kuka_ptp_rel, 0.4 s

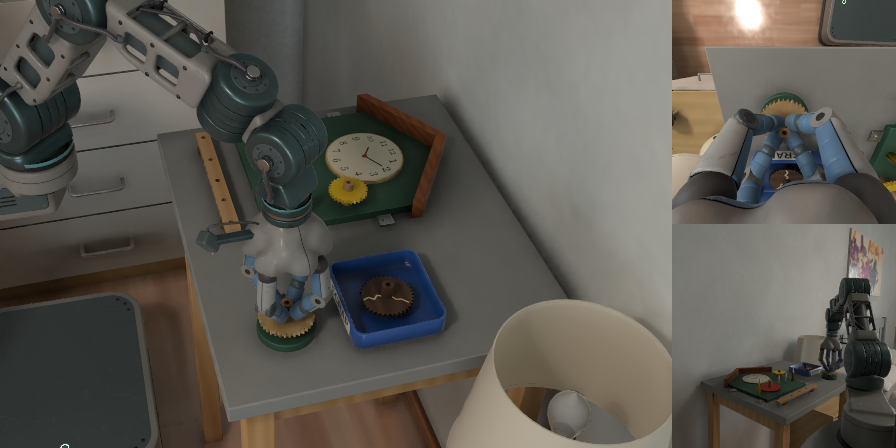R joints 61 -14 29 89 0 63 -93, 438 -455 37, 0 0 -100, 68 73 0, 10, tips 0 -14 157, 15 0 157, 0 15 158, -14 0 157. Torso joints 509. Base. Camera 256 -1266 937, 21 71 -67, 97 -25 4

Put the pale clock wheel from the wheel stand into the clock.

PTP_REL {A1 -0.82, A2 0.43, A3 -3.67, A4 -2.71, A5 -0.06, A6 6.36, A7 0.46}
GRIP(0.0)
